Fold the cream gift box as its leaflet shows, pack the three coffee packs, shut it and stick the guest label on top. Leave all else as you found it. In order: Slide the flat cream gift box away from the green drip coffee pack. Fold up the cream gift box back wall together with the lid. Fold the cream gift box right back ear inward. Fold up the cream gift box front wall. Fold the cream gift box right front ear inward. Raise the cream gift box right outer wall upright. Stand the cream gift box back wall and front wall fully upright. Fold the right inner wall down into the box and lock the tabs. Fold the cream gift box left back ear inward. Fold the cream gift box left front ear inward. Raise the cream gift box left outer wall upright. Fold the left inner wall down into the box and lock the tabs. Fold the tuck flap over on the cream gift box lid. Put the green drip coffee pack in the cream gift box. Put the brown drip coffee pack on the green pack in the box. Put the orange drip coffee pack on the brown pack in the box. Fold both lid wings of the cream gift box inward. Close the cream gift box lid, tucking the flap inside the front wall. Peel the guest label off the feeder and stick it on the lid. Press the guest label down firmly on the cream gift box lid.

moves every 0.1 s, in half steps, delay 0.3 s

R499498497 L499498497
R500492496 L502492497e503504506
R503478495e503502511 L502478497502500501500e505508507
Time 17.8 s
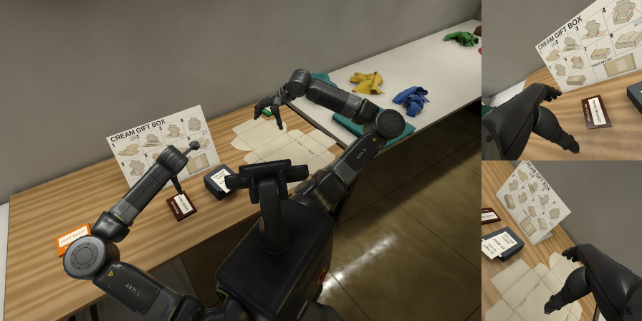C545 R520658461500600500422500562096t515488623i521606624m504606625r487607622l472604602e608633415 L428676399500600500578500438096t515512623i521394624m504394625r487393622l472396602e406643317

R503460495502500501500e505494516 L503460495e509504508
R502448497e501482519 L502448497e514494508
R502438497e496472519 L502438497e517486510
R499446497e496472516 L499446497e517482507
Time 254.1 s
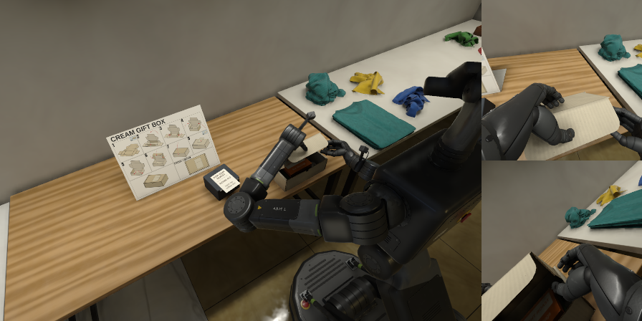C545 R587701465409528531531494595033t515522625i521571626m504570626r488570622l472572609e696706402 L553684453555581521552487416058t515490624i521417626m504417625r488415622l472415609e495665361

R540468539500448472500e582324636 Lt499498501
R521482553496458470500e536352615
R497500563493470468500e492404592 Lt499498500
R477512565488476468500e462446580
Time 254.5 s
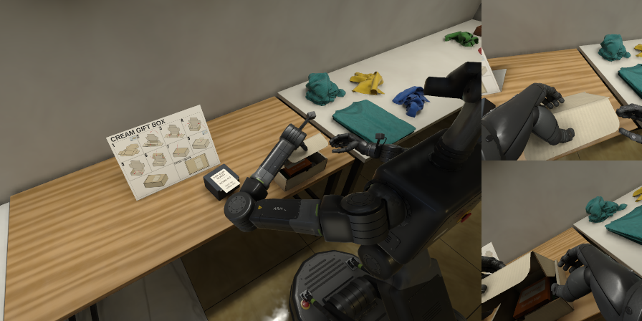C545 R596697466410544496491492599036t515521625i521572625m504573626r488573621l472575609e718677429 L553684453554581521552487416057t515489624i521417626m504417625r487416622l472415609e495665361

R466516568488478468500e445472572 Li500502500m500501500r501501500
R462520568486478467500e431486569 Lt500494500i500504500m500502500
R455526571487476463500
R447528581486472460500 Lt500496500i500501500
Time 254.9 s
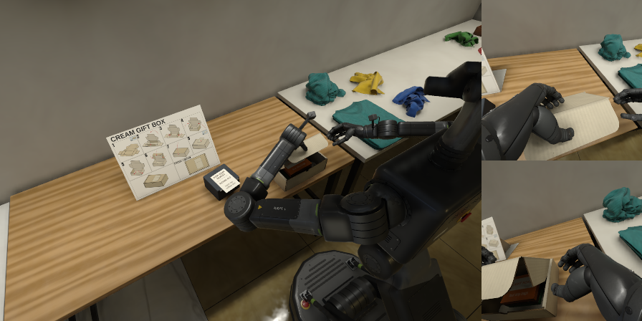C545 R595699477422559478474501597036t515521625i521572625m504573626r488573621l472575609e716664443 L553684453554581521552487416056t515489625i521417626m504417625r487416622l472415609e495665361

R437530586485472457500 Lt500499500i500499500
R426532582487476465500 Lt500501500i500498500m500499500r500501500
R417534566491482474500
R407536542 Lt500501500
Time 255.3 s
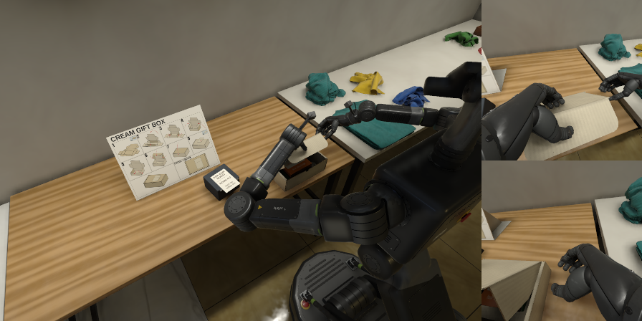C545 R585707495449575457459522588036t515521625i521572625m504573626r488573621l472575609e692662461 L553684453554581521552487416051t515486625i521420626m504419625r488416622l472415609e495665361

R405530513 Li500499500
R407526477 Lt500501500
R417520451e438510495
R431516440e457508494
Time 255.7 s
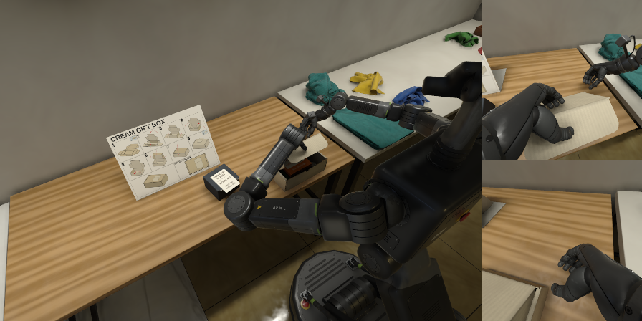C545 R567714504462577449454532583036t515521625i521572625m504573626r488573621l472575609e664664466 L553684454555581521552486416053t515487625i521419626m504418625r488416622l472415609e495665361

R444508445 L501500498502500501500
R457504450500500500500 L502506497510500506500
R469500462 L504514493519500511500
R485500478 L505522491525500517500t499501500
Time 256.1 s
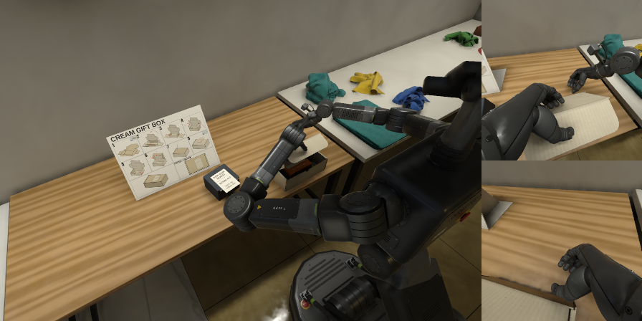C545 R553717495462578451455531584036t515521625i521572625m504573626r488573621l472575609e656666465 L553684453555581521552487416054t516487625i521418626m504418625r488416622l472415609e495665361

L505526491527500518500t499499500i500503500m500503501l500509500
L506530494526500515500
L504534498524500514500m500503500
Rt499497500 L502536497521500512500l500499500
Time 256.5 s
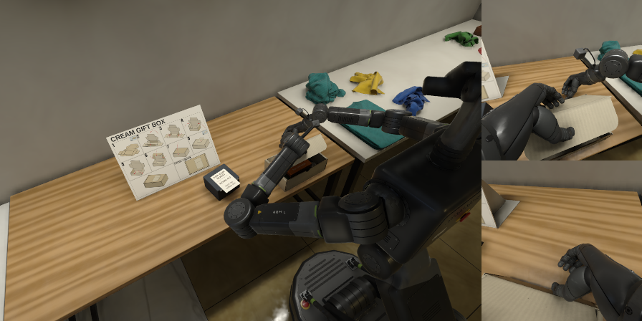C545 R548718489462578450455531584034t515523624i521572625m504573626r488573621l472575609e652667464 L553688453547582534552505415054t516488625i521419626m504418625r488416622l472417610e495670355

L502532497516500509500l499500500e510526478
Rt499496500 L501520498509498505500l500499500e504514489
Ll499499500
Rt499495500 L500502500502500501500l499500500
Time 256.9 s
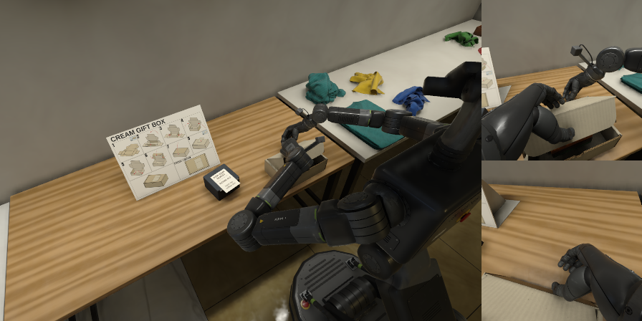C545 R548718489462578450455531583034t515523624i521572625m504573626r488573621l472575609e651667464 L553694452540580545551521417053t517489625i521421626m504421625r488417622l473421609e497676350

Ll499500500
Rt499495500
Rt499495500
L502506497507498504500
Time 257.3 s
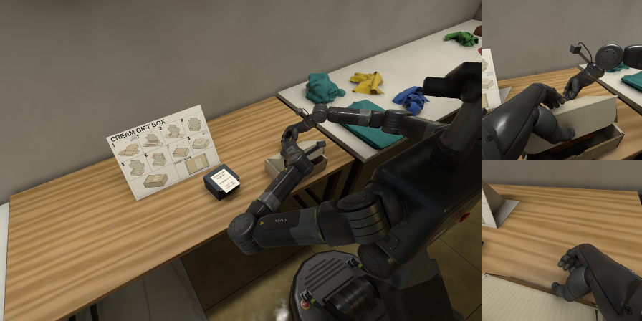C545 R547718489462578450455531583035t515523624i521572625m504573626r488573621l472575609e651667465 L554695452539579546551523417053t517489625i521421626m504421625r488417622l473420609e497676349

Rt499494501 L505514491516500509500
L508524486522500515500
L509530484525500517500
Rt499495500 L509532484528500516500
L509530484526500515500
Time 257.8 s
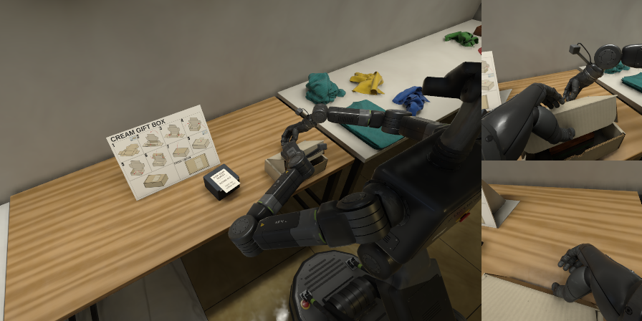C545 R547718489462578450455531583036t515522624i521572625m504573626r488573621l472575609e651667465 L554697452537578551549531419053t517489625i521421626m504421625r488417622l473420609e499680345

L508524486521498512500
Rt500496500 L509516489516498509500
L501504494495496502500e498496503
Rt501498500 L496494500470496492500l500501500
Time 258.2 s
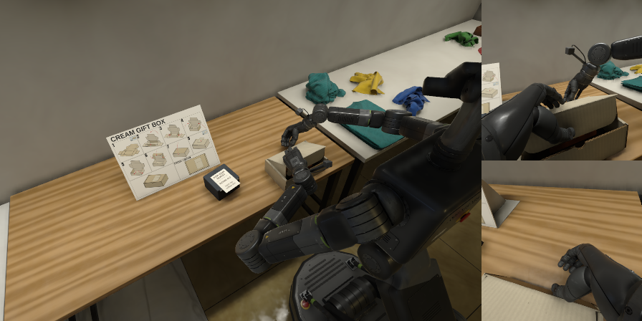C545 R548718489462578450455531583037t514520624i521572625m504573626r488573621l472575609e651667464 L556702449529571564545550426053t517489625i521421626m504421625r488416622l473419609e505688337

L492488502455494486500m500501500l500501500
Rt501500500 L495490502452496484500r499500500
L498494503448496487500
Rt500501500 L497498505444496489500r499500500e486454582
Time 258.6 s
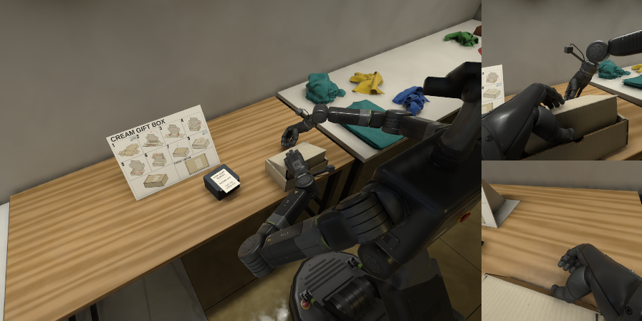C545 R548718489462578450455531583039t515519624i521572625m504573626r488573621l472575609e651667464 L556703448528576558547542422055t516490625i521421626m504420625r488416622l473419609e502685342

L498504503447496488500
Rt499501500 L497510501458498485500
Rt500502500 L498514499468500484500r499500500
Rt500502500 L498512499475500483500t500499500i500497500m500498500r499505500l500497500
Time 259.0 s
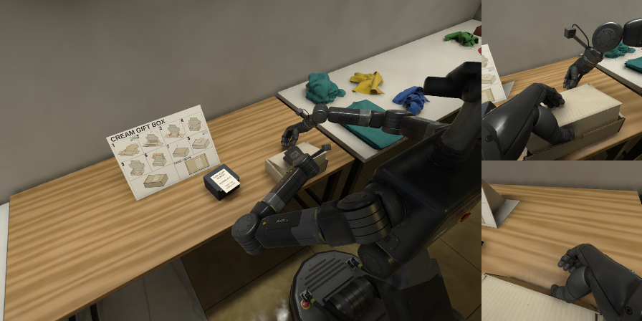C545 R548718489462578450455531583039t515519624i521572625m504573626r488573621l472575609e652667464 L556702448534588533551513415055t515490625i521421626m504419626r488414621l473419609e500678353

L501514498t500502500i500496500m500496500l500495500
L502518497500498500500
L503518495507500504500r499504501
L503510495
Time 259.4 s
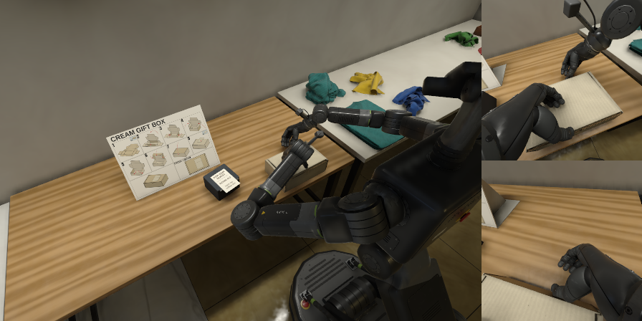C545 R548718489462578450455531583037t515521624i521572625m504573626r488573621l472575609e652667464 L555704448543590511551487415052t515487625i521421626m504420625r488413621l473419609e499674360

Lr498503501
hold
hold
R518470517500502500500 L498470495500500500500t500497500i500504500m500504500r499505500l500505500
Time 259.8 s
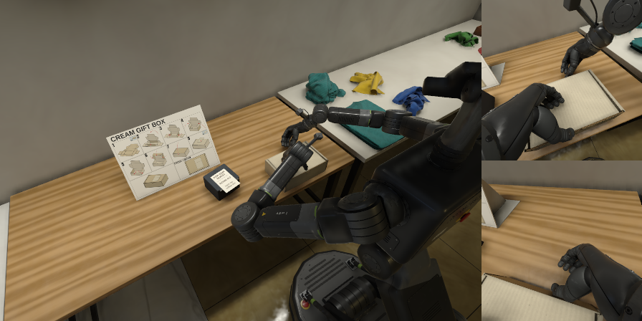C545 R548718489462578450455531584036t515521624i521572625m504573626r488573621l472575609e652667464 L555706447542590513551489415057t515489625i521417626m504417625r488417621l473414609e500676358

R537442532500504500500 L490440490505500503500t500491500i500509500m500510500r500509500l500510500
R556420539 L458442472520500514500t500489500i500512500m500512500r500512500l500512500e468468454
R566422526503496499500 L432478445530502524500t500489500i500512500m500512500r500512500l499512500
R572432499512480500500 L414502428538502531500t500490500i500506500m500505500r500505500l499505500
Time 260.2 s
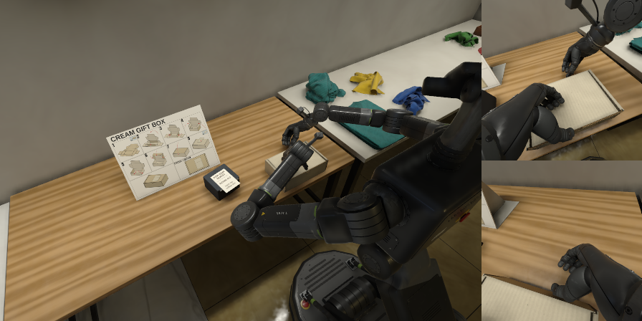C545 R551712493461578451456531584036t515521624i521572625m504573626r488573621l472575609e655665466 L554701447541590514551490415049t515486625i521421626m504421625r487422622l473420609e498674359

R571454469521462500500 L411512426540502532500t500496500i500505500m500505500r500504500l500504500
R565474450527450501500e573486498 L408516427540502532500t500499499m500501499
R557490440527446501500e565488495 L410518428538504531500t500495498i500505499m500503499
R549498443525450500500 L421516432535504527500t500498500i500501500m500501500
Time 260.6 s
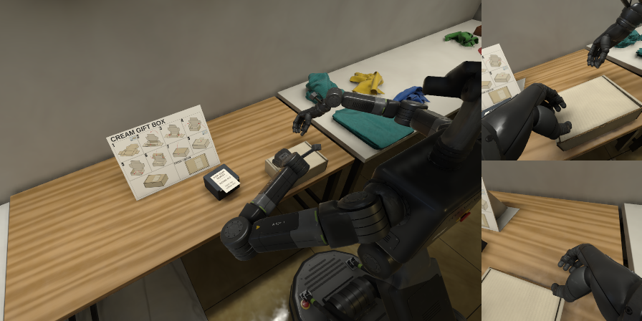C545 R565700493467582453446525580036t515521624i521572625m504573626r488573621l472575609e668659468 L538699435523590536549521415027t515474625i521432626m504432626r487432622l472430609e492669333

R543498449522456501500 L432514438532502525500i500499500
R541496452521460500500 L437512441530502524500
R539498455521462500500 L441510446527502525500
R536498456521462500500 L441510446526502524500
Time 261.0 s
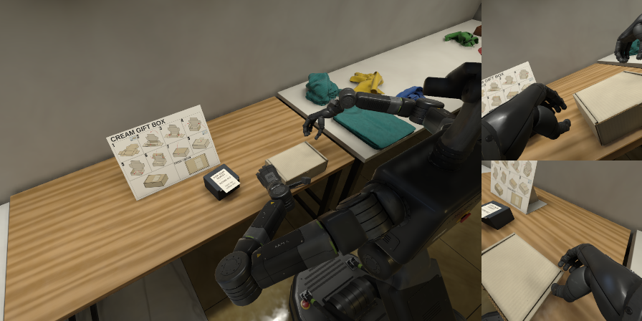C545 R576699482482590460421511560036t515521624i521572625m504573626r488573621l472575609e680658466 L520702422507582557541550424022t515472624i521435625m504434625r487434622l473431609e493659307

R538498453521460500500 L438510447528502523500
R542498450521458500500 L435512445530502524500
R546498448522456501500 L430514442532504525500
R548498444523454499500 L424514439534504529500
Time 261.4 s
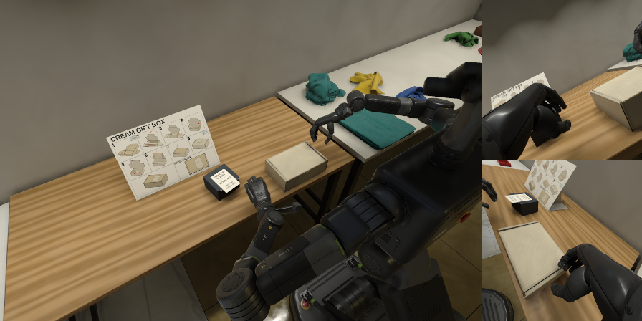C545 R584699473492595471407503537036t515521624i521572625m504573626r488573621l472575609e688657464 L507704412495570572530569434023t515472625i521434625m504434625r487434622l473432609e495651296

R550498441525450500500 L424518443534504529500
R548498444523454499500 L441524483526504519500
R543498453521460500500 L459528527516502512500
R535500462516468500500 L476524551e508564527
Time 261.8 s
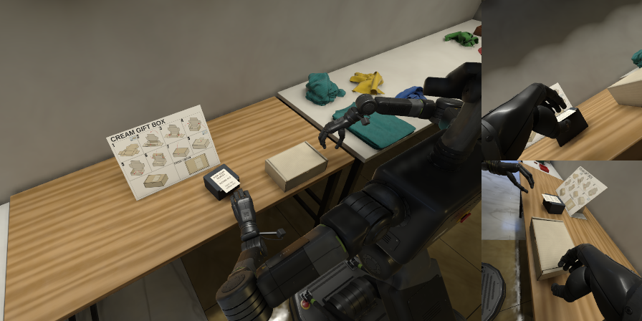C545 R594698462499599486400499505036t515521624i521572625m504573626r488573621l472575609e696655462 L491707400485549586513587452023t515472625i521434625m504434625r487434622l473432609e495649294

R527500472512474500500 L489520549e498538531
R516500484507486499500 L497510530
hold
L499498502
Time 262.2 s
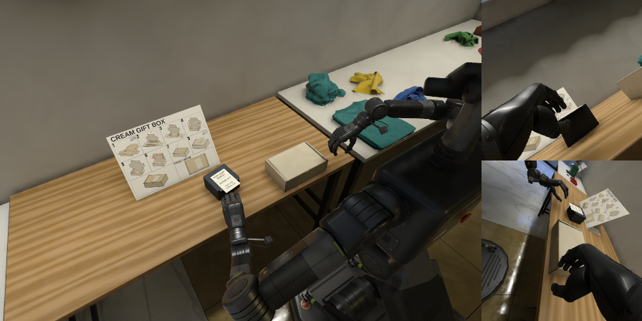C545 R601698455500600498402500482036t515521624i521572625m504573626r488573621l472575609e701653459 L485711406484542589508591459023t515472625i521434625m504434625r487434622l473432609e497660297

hold
hold
hold
hold
R499500502
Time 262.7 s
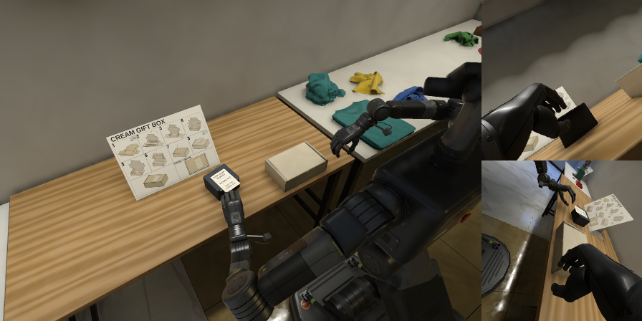C545 R602698453500600500402500479036t515521624i521572625m504573626r488573621l472575609e702653459 L484712408484542589508591459023t515472625i521434625m504434625r487434622l473432609e497662300

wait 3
L500498516500496500500
L499498534500492500500
R501498503 L497498546500492500500
L495498545500494500500
L492498542
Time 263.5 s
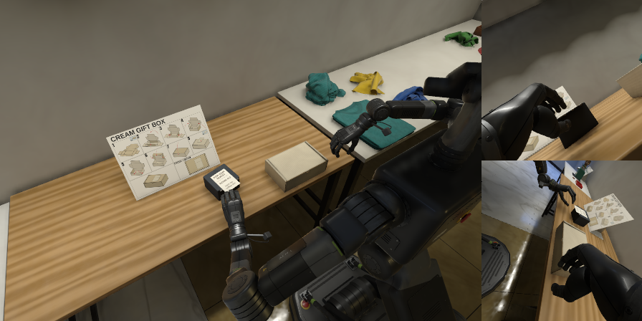C545 R602699454500600500402500479036t515521624i521572625m504573626r488573621l472575609e702653459 L484712411482542589509591459023t515472625i521434625m504434625r487434622l473432609e497665301

L494500535
L492498530
L496498523
L498498512
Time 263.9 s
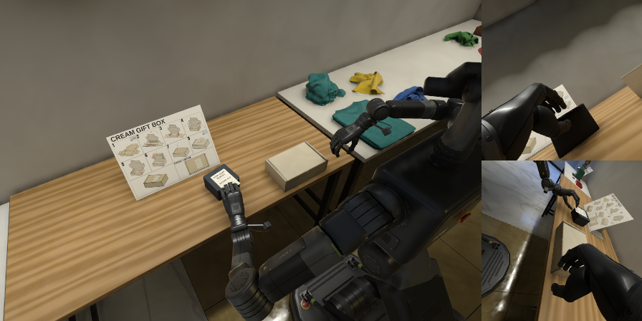C545 R602698454500600500402500479036t515521624i521572625m504573626r488573621l472575609e702653459 L483712420479542588510591459023t515472625i521434625m504434625r487434622l473432609e498670305

hold
hold
hold
hold
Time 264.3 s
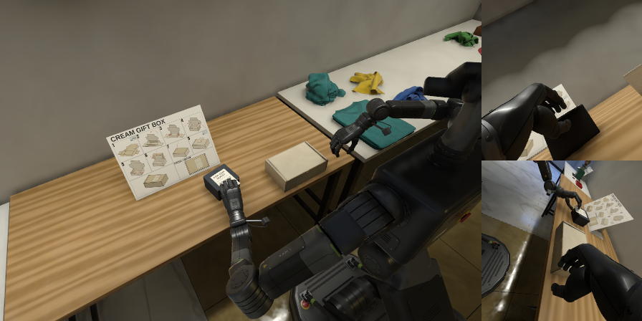C545 R602698454500600500402500479036t515521624i521572625m504573626r488573621l472575609e702653459 L482712423479542588510591459023t515472625i521434625m504434625r487434622l473432609e498672307

Lt500496500i500503500m500503500r500503500l500503500
Lt500494500i500505500m500505500r500506500l500505500
Lt500494500i500505500m500505500l500505500
Lt500494500i500506500m500505500r500506500l500505500
Lt500495500i500505500m500505500r500506500l500505500
Lt500495500i500506500m500505500r500506500l500505500
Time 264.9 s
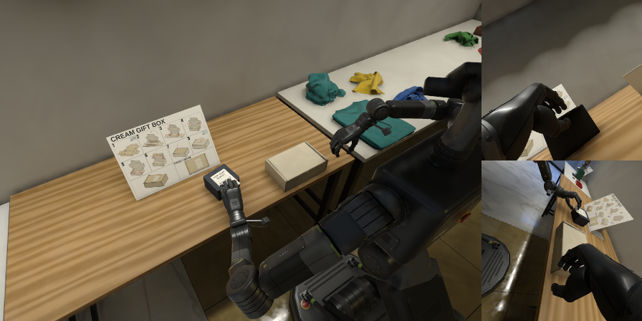C545 R602698454500600500402500479036t515521624i521572625m504573626r488573621l472575609e702653459 L482712423479542588510591459015t515468625i521438626m504438625r487438622l473435609e498672307

Lt500495500i500506500m500505500r500506500l500505500
Lt500494500i500506500m500505500r500505500l500505500
Lt500496499i500503499m500501500l500507500
R500500500500498500500 Lt501487495i500506497m500502498r501503499
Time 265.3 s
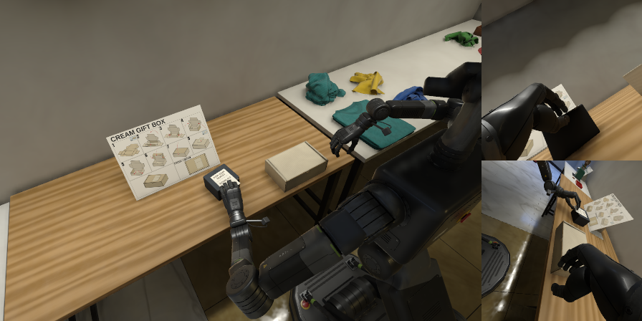C545 R602698454500600500402500479036t515521624i521572625m504573626r488573621l472575609e702653459 L482712423479542588510591459003t515462625i521444626m504444626r487445622l473441609e498672307

Lt502480491i499510495m501504497r501505498
Lt502480491i499512495m501506497
Li499514494m501507497
Lr501506497
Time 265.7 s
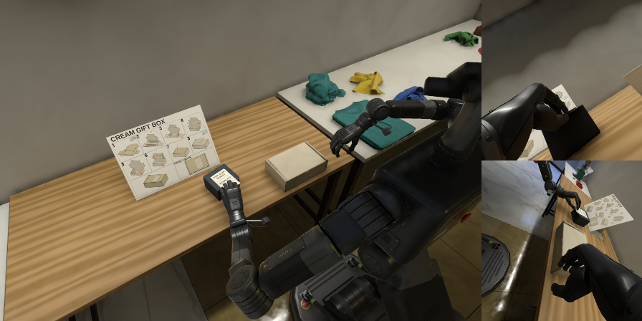C545 R602698454500600500402500478036t515521624i521572625m504573626r488573621l472575609e702653459 L482712423479542588510591459000t516458624i521445626m504445625r487447623l473449609e498671307

L504498498
L508488493m500506497r501505498
L516474484500500500500
L524462474
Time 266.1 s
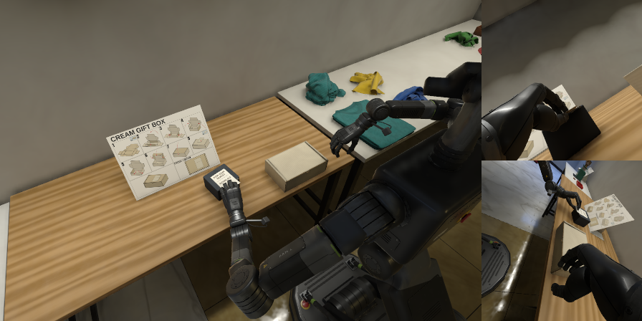C545 R602699454500600500402500478036t515521624i521572625m504573626r488573621l472575609e702653459 L482712423479542588510591460000t516457624i521446625m505446625r487449622l473449609e498671307

L525452468502498504500
R503498499 L527448469504500505500
L524444474505500503500
L518442480505500503500
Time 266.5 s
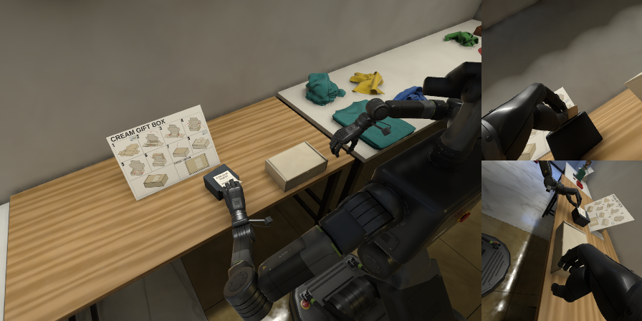C545 R602699454500600500403500478036t515521624i521572625m504573626r488573621l472575609e702653459 L486705419478541588509591460000t516456623i521446625m504446625r488453621l473449609e497665302

L513444485504500505500
L510450490504500505500
L508456493505500503500
L507466495
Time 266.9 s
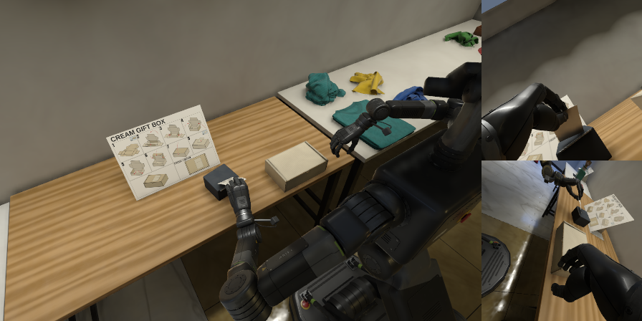C545 R602699454500600500403500478036t515521624i521572625m504573626r488573621l472575609e702653459 L489694414477538590507593463000t516456623i521446625m504446625r488453620l473449609e495656298

L505476496
L503488499502500501500
hold
hold
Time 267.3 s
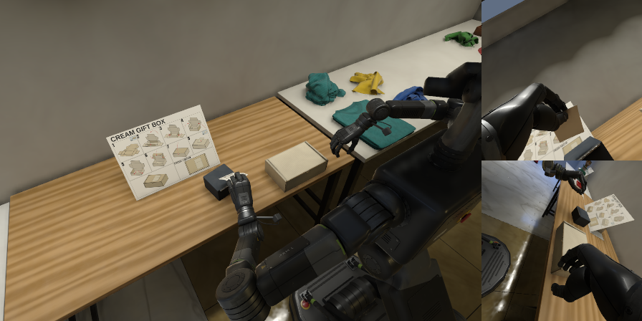C545 R602699454500600500403500478036t515521624i521572625m504573626r488573621l472575609e702653459 L491687413476535590506593465000t516456623i521446625m504446625r488453620l473449609e494650297

hold
L530490519501502498500
L563480538503504495500
L587472554502506492500
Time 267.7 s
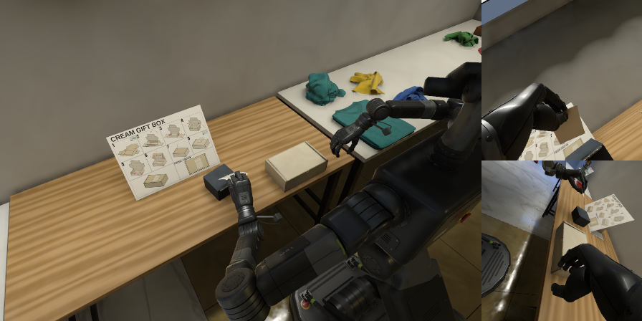C545 R602699454500600500402500478036t515521624i521572625m504573626r488573621l472575609e702653459 L491686413476535591505594466000t516456623i521446625m504446625r488453620l473449609e494650297

L594470558503506490500
L597472560503506490500t502484493
L599478561505506491500
L601484562505506491500e530596561
